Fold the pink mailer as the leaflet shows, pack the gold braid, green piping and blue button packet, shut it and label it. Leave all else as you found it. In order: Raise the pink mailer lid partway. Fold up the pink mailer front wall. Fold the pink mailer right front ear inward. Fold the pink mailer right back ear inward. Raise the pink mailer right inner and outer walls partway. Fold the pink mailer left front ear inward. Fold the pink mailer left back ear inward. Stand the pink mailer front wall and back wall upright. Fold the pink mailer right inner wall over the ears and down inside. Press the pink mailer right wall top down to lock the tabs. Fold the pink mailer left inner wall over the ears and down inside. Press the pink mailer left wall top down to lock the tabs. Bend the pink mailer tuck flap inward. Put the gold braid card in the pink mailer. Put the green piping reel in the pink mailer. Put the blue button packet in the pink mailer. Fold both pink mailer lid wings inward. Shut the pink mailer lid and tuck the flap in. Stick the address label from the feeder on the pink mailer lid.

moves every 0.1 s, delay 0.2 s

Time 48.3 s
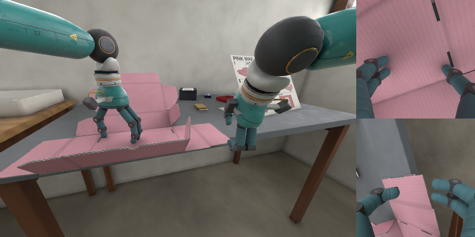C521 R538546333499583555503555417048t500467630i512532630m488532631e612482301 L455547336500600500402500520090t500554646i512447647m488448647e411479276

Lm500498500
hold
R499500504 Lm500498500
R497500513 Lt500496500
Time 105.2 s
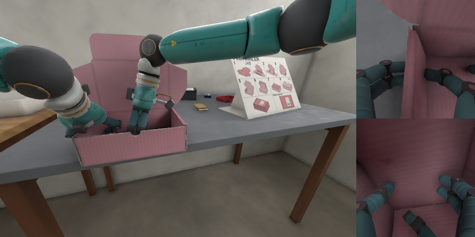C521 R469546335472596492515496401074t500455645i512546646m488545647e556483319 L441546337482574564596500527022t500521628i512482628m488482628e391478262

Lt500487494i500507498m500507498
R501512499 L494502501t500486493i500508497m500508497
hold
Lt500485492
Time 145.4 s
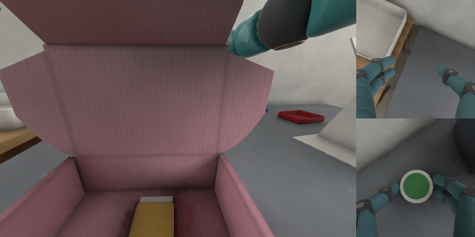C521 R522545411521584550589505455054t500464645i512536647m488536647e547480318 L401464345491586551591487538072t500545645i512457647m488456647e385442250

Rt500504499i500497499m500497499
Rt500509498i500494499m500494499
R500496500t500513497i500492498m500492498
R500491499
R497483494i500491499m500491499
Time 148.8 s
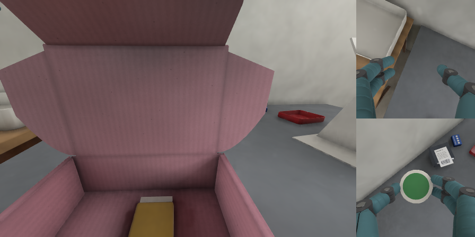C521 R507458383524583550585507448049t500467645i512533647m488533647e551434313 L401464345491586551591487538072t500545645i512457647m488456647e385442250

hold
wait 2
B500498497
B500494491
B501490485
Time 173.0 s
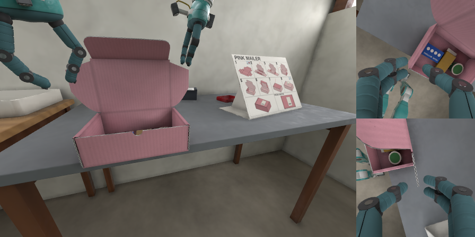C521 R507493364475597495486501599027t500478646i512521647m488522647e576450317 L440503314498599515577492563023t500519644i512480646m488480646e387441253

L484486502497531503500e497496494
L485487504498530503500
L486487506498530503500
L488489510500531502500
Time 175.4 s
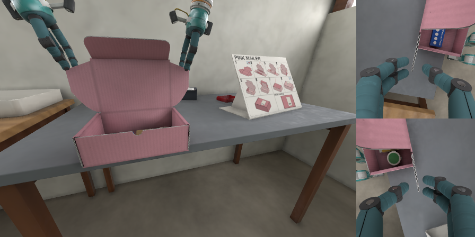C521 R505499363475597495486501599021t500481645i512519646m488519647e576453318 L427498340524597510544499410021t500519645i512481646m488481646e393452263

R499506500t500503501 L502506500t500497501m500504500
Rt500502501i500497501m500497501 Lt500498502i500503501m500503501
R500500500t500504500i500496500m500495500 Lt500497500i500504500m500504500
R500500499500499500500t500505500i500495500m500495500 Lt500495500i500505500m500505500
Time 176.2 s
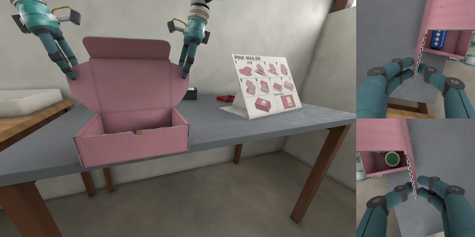C521 R504504363475597495485502599003t500490645i512511647m488510647e575455318 L428504340524597510544498410004t500510645i512490647m488489647e393454263

R498499488499531498500t500505498i500498499m500495498 L509499490498469500500t500493497i500504498m500507497
R496499486500534498500t500512495i500495497m500489496 L510499490499466501500t500488493i500508496m500514494
R495499485501536499500t500517492i500491495m500484494e510488495 L513499491500464501500t500485492i500510495m500517493
R492499485502537499500m500482492e504486496 L515498492501463501500m500518492
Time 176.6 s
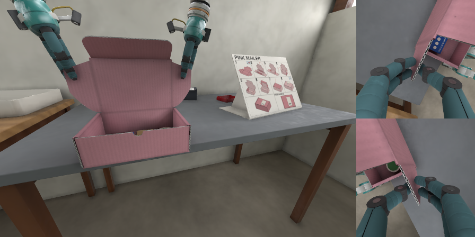C521 R504504359477597500521505598001t500490646i512505646m488511648e580453317 L431503337519597513572495431000t500508646i512494646m488487648e390452260

R490499485503537500500i500491495m500481492 L517499492502463501500i500510495
R488500486503536500500m500482492 L517500494502464501500m500516493
R487501487504534501500i500490495m500484493 L517501496503466501500i500512494m500514494e509488505
R487502489506532502500i500489495 L517502497505468501500
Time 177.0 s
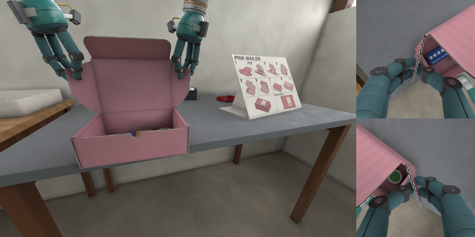C521 R502504353482597513563502577000t500493645i512506646m488510647e581449316 L435504334508597522596498472000t500507645i512493646m488490647e390449258

R489503489508529504500 L515504496508471501500
R490505490510525505500 L513506496510475501500
R492508491511519505500 L511508496512481501500
R495510492512513505500 L508509496513487502500
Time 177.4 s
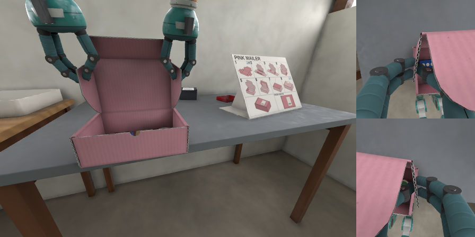C521 R498504349489595528592499540000t500493645i512507646m488508647e577446316 L441504332494595530598501519000t500507645i512493646m488491646e394444261

R498512493514507505500e503502500 L505511495515493503500
R500514494515502505500i500487494m500487495e505505500 L504513495515498504500
R501515496516500505500e506509501 L503514495515500504500
R501517497516499505500e502513502 L502516496516501504500
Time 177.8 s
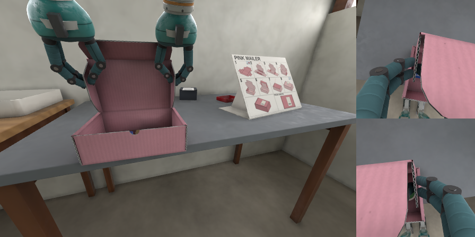C521 R496507345489587547598502519000t500493645i512507646m488508646e576446316 L444507330482587546592498539000t500507645i512493646m488491646e394444261

R501518498516498504500 L501515498516501505500
R501518498515498503500 L500515499515502506500
R501519500515497502500 L500516500514503506500
R501517501514496501500 L499514500514504506500
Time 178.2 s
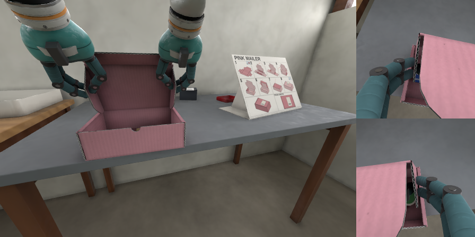C521 R497512344482573566598505521000t500493645i512507646m488508647e578451317 L445512328477573564592495538000t500507645i512493646m488491646e393449262

R501516502513497501500 L499513501512503506500
R500515502512498501500 L500511501510502505500
R500511501507498501500 L500506501507501503500
R500506501502499500500 L500502500
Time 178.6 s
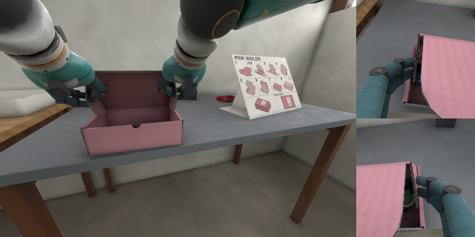C521 R497518344477555580597503526000t500493645i512507646m488508647e577461318 L445519328474555579594497533000t500507645i512493646m488491646e394458264

hold
hold
Rt500510496i500490496m500490496
Rt500503499i500497499m500497499
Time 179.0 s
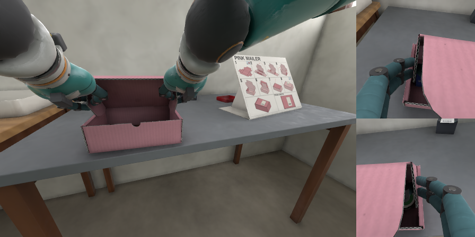C521 R497520344475551582596503527000t500492645i512507646m488508647e577462318 L444520328473551582595497532000t500507645i512493646m488491646e394459265

Rt500499500i500501500m500501500
Rt500498500i500502500m500502500
Rt500497500i500503500m500503500
Rt500496500i500504500m500504500 Li500514494m500512495
Rt500494500i500507500m500506499
Ri500505500
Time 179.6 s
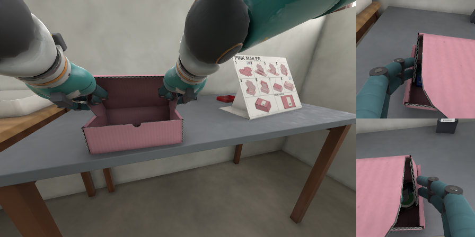C521 R497520344476552582596503527003t500490645i512509646m488511647e577462318 L444520328473551582595497532000t500507645i512493646m488492646e394459264

Rt500496500m500503499
Rm500501500
hold
hold
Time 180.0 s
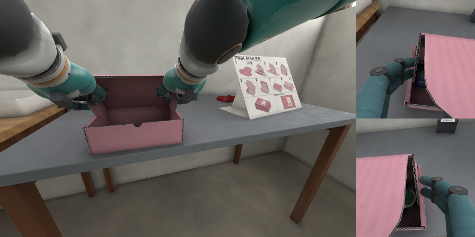C521 R497520344476552582596502527015t500483645i512515646m488516647e577462318 L444520328473551582595497532000t500507645i512493646m488491646e394459264

R500500500
R500500498
R501500495
R503499489
R505498484e499497500
R506496482
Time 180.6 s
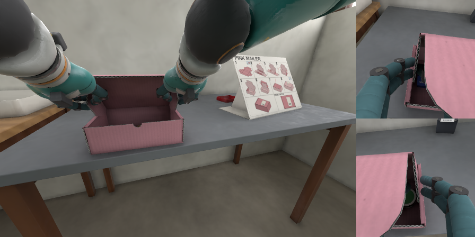C521 R498520342476552582596502527015t500483645i512515646m488516647e577462318 L444520328473551582595497532000t500507645i512493646m488491646e394459264

R507496484
R514497490
R522497498499501500500t500495500i500505500m500504500
R531496508494508501500t500487500i500513500m500513500
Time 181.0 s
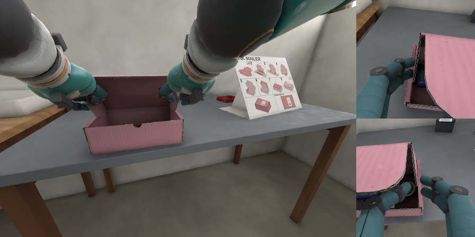C521 R501519335475552582596502527015t500483645i512515646m488516647e577461318 L444520328473551582595497532000t500507645i512493646m488491646e394459264

R536494516488516503500t500479500i500521500m500521500
R531490517485520504500t500482500i500519500e521479489
R522486514485521503500i500512500m500512500
R508481508485521503500
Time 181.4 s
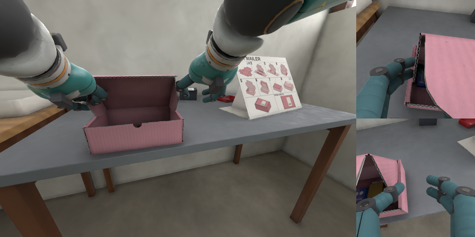C521 R516516340489563577599508507050t500466645i512533646m488533647e590455313 L444520328473551582595498532000t500507645i512493646m488491646e394459264

R496476504484520503500
R487473501484520504500
R484472500485520504500
R484472499485520503500
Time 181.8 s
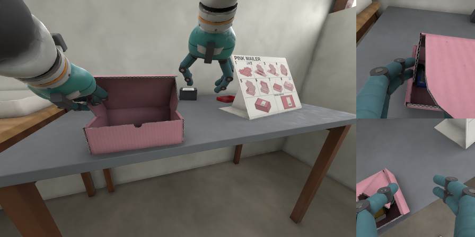C521 R517508342505577564597511479059t500461645i512537646m488538647e588450313 L444520328473551582595498532000t500507645i512493646m488491646e394459264

R483472499485520503500e471485504
R479476499485520504500e469488504 Le501497501
R473482498486521505500e465492504
R464491497487521506500e459490502
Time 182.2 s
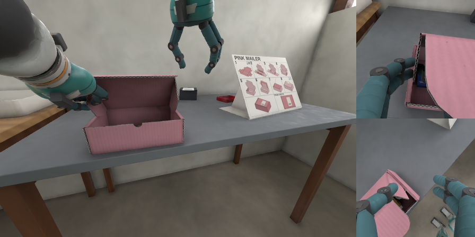C521 R510496342517589541586507449060t500461645i512537646m488538647e576443315 L444520328473551582595498532000t500507645i512493646m488491646e394459265

R456500497488520507500e455494501
R451504497490520507500
R451506496490521507500
R452505496490521508500
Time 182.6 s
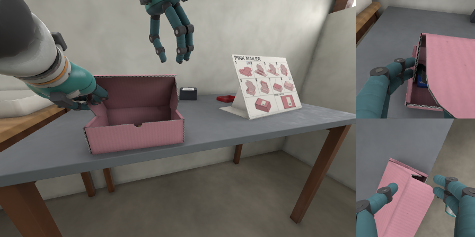C521 R493493339518597517566501425060t500461645i512537646m488538647e558440316 L444520328473551582595497532000t500507645i512493646m488491646e394458265

R452505496490520508500
R451505496490520508500
R454507496489519507500
R472512496487513503500
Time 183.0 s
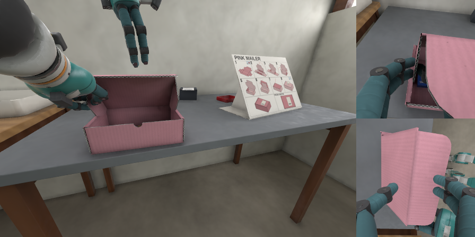C521 R469496336509599494536491407060t500461645i512537646m488538647e533446313 L444520328473551582595498532000t500507645i512493646m488491646e394458265

R492517497486505499500
R502516498487501497500
R502512498489500497500
R500507498
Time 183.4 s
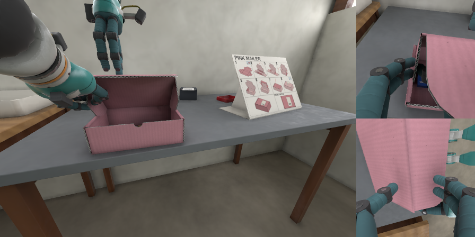C521 R462502333507596473525472407060t500461645i512537646m488538647e520453309 L444520328473551582595498532000t500507645i512494646m488491646e394458265

hold
R501500501500500500500
hold
hold
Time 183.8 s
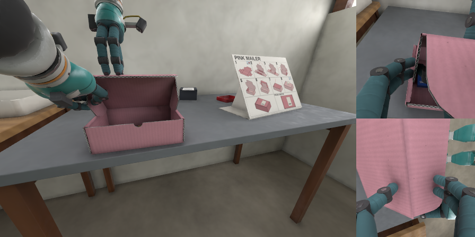C521 R462503333509594468525467409060t500461645i512537646m488538647e517455307 L444520328473551582595498532000t500507645i512494646m488491646e394458265

R501502499502499501500 Lt500490496i500510495m500509496
R504504497504499501500 Lt500497499i500504499m500503499
R504503498503500501500 Lt500501500i500499500m500499500
R502502499 Lt500502500i500498500m500498500
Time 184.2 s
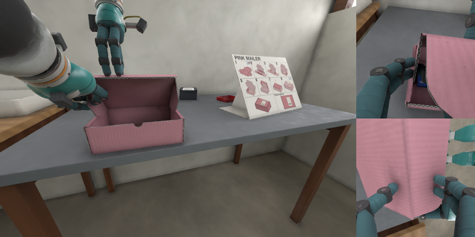C521 R463504333508595470526469408060t500461645i512537646m488538647e518455308 L445520328473551582595497532000t500508645i512494646m488491646e394458265

L500500499t500503500i500496500m500497500
L501500496t500504500i500496500m500496500
L503499489t500507499i500494500m500495500
L505497484t500505500i500495500
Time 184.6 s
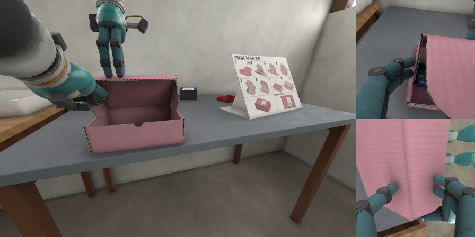C521 R463504332507596472526471408061t500460645i512537646m488538647e523454310 L445520328473551582595497532005t500511646i512490646m488488647e394458265

L505496482
Rt500501501 L503496482
L493496485
R500501499501500500500 L483497489499501498500
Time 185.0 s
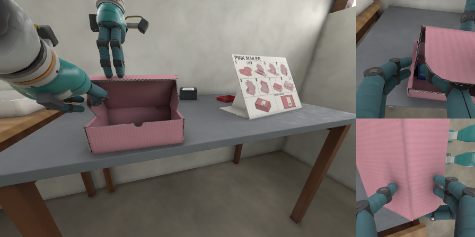C521 R463504332507596472526471408060t500460645i512537646m488538647e523454310 L447518320474551582595497532014t500516645i512485646m488485647e394459265

R500502499502500500500t500501500 L478500496494504489500
R501503498503500500500 L477503503490507480500e460482447
R501505497505500501500 L481504508488509475500
R501506496507500502500 L486506511488509474500
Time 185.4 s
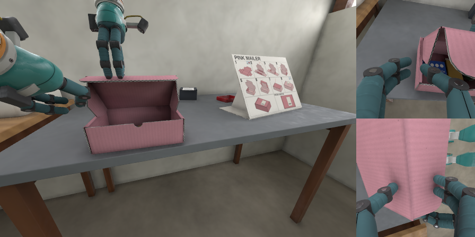C521 R463505332507597475526474407060t500461646i512537646m488538647e525454311 L439519318486560579595485528015t500516645i512485646m488484647e382454250

R502507495508500502500 L492509514488509473500
R502507496508500502500 L496509515488509474500
R501506497506500502500 L498506512492507481500e500491496
R501504498503500501500m500499500 L500502508496504489500e502491502
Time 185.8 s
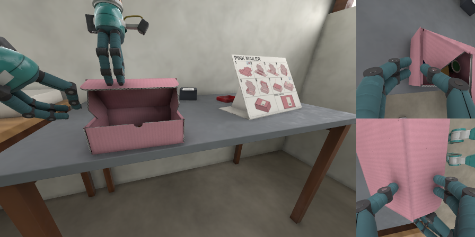C521 R464507330505599485527484405059t500461646i512537646m488538647e530453314 L435522322517571568588457522015t500516645i512485646m488484647e375452236

R500503498502500501500 L500503504497503493500e503493504
L500504504497502494500e503493505
R500502499502500500500t500499500 L500503504497502494500
R501503499502500500500 L499504504497502494500
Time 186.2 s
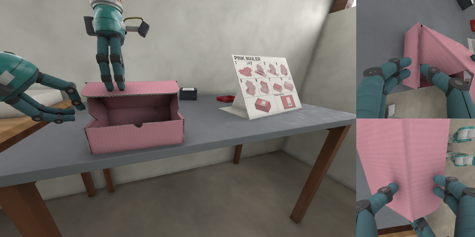C521 R464509330502600491527490404060t500461646i512538646m488538647e534453315 L435525325535571561580443520015t500516645i512485646m488484647e376448236

R501503499502500501500 L498504504497502494500
R500502499502500501500 L499503505497502494500e504499505
R500504498504500501500 L502507506498501496500e504503509
R501507498507500501500 L505513505499501498500e507503513
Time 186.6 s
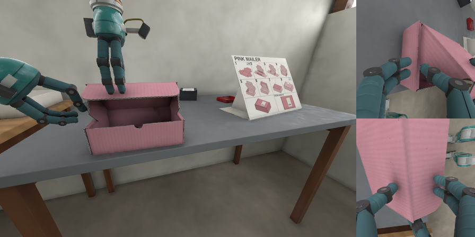C521 R464509329501600494527494404060t500461646i512538646m488538647e536452315 L435525327543570557575437521015t500516645i512485646m488484647e378445239

R501505498508500502500 L506513505e507500514
R501508497507500502500 L505517502e507502514
R500507498506500502500 L503517502e506502511
R500504499505500501500 L501517501e507503512
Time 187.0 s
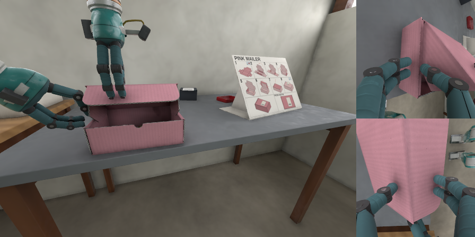C521 R465512328499600503527503404061t500460646i512538646m488538647e538452316 L437531329545569556574436520015t500516645i512485646m488484647e380446243

R500506499506500501500 L500516499e506503510
R500509501509500502500t500501500 Le504503507
R499509504508500503500 L500513499
R499508507506500502500 Lt500496500
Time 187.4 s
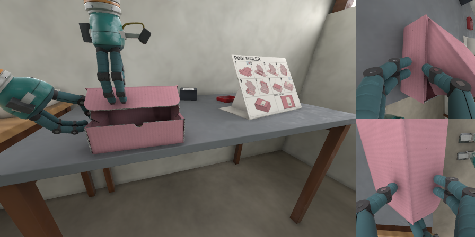C521 R465514328496599515527515405061t500460646i512538646m488538647e541451317 L437533330545567558573434519018t500520646i512485646m488484647e381447247

R498507509 Lt500494500
R498507510
R498507511 Lt500493500
R498507511499500499500 Lt500493499
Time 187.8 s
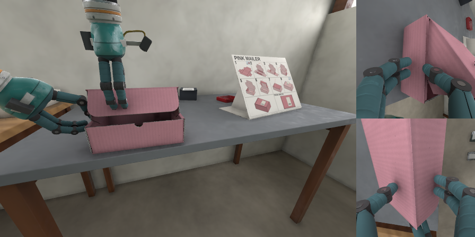C521 R464517331494598520526520406061t500461646i512539646m488539647e541452318 L437533330546567558573434519018t500520646i512485646m488484647e381447246

R498507511497500499500i500499501m500498500 Lt500492499
R498507510497500499500i500498501 Lt500492499
R498506508498500500500t500501500m500497500 Lt500492499
Rt500502500i500498500m500497500 Lt500491499
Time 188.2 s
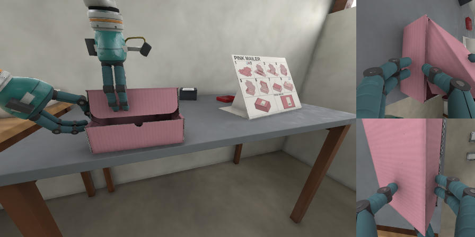C521 R463519334495598517527517405062t500461646i512540647m488540647e539455317 L437533330546567558573434519017t500519646i512485646m488484647e381447246

Rt500506499i500495499m500495499
Lt500491498
hold
Rm500496500 Lt500491498
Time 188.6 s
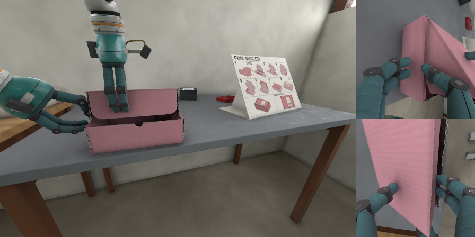C521 R463520334495599516527517405061t500462645i512540647m488540646e539455317 L437533330546567558573434519016t500518646i512485646m488484647e381447246

hold
Rt500503500i500497500 Lt500491498
R500504502t500501500i500498500m500497500
R500508501499501499500m500498500
R501512500500501500500t500500501i500499500
R501514500501501500500t500501501i500497500m500497500 Lt500490498
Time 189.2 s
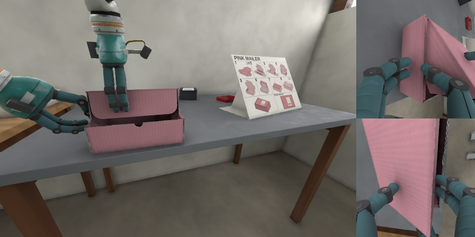C521 R463520334495598517527517405060t500462645i512540646m488539646e539455317 L437533330546567558573434519016t500518646i512485646m488484647e381447246

R501514501503500500500t500503500i500494499m500494499
R501514501504500501500t500503500m500493499 Lt500490497
R502509498e503497500
R503503493m500494500e502496500
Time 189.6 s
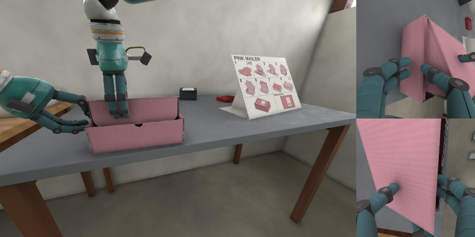C521 R463523333495598520526521406061t500463645i512541647m488541647e540456318 L437533330546567558573434519016t500517646i512485646m488484647e381447246

R502499494491500497500t500502500i500498500m500498500
R502498496482500495500t500502499i500502500m500502500 Lt500493498i500497501m500497500
R500497499477500494500t500502499i500504500m500504500 L499508499t500494498
R500498500476500494500t500502499 L500500500i500497500
